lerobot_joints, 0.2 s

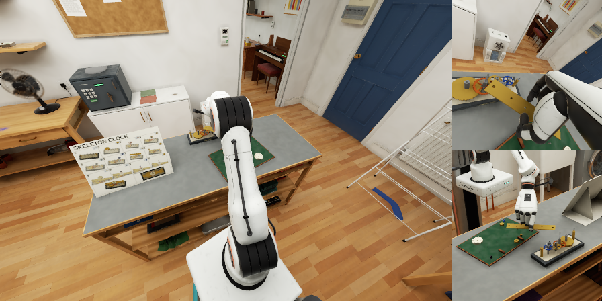R joints 18 37 84 -48 41 53, 741 -278 124, -1 2 -100, 58 -82 -2, 20, tips 24 38 156, 24 94 157, 9 64 89, -15 61 79, -32 60 72. Torso joints 535. Camera 12 113 783, 60 -36 -72, -52 -86 0
{"j1.pos": 17.5, "j2.pos": 36.7, "j3.pos": 84.1, "j4.pos": -48.2, "j5.pos": 40.7, "j6.pos": 53.5, "grip.pos": 15, "thumb_x.pos": 24.2, "thumb_y.pos": 37.6, "thumb_z.pos": 155.6, "index_x.pos": 24.1, "index_y.pos": 93.7, "index_z.pos": 156.9, "middle_x.pos": 8.7, "middle_y.pos": 63.9, "middle_z.pos": 89.3, "ring_x.pos": -14.5, "ring_y.pos": 60.8, "ring_z.pos": 79.3, "little_x.pos": -31.9, "little_y.pos": 59.7, "little_z.pos": 71.9, "t1.pos": 534.9}

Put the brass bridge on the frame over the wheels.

{"j1.pos": 18.2, "j2.pos": 37.7, "j3.pos": 81.9, "j4.pos": -39.9, "j5.pos": 35.7, "j6.pos": 41.3, "grip.pos": 4, "thumb_x.pos": 25.8, "thumb_y.pos": 62.6, "thumb_z.pos": 144.5, "index_x.pos": 28.4, "index_y.pos": 71.3, "index_z.pos": 145.5, "middle_x.pos": 8.7, "middle_y.pos": 63.9, "middle_z.pos": 89.2, "ring_x.pos": -14.7, "ring_y.pos": 60.9, "ring_z.pos": 79.1, "little_x.pos": -31.0, "little_y.pos": 59.3, "little_z.pos": 72.2, "t1.pos": 535.0}
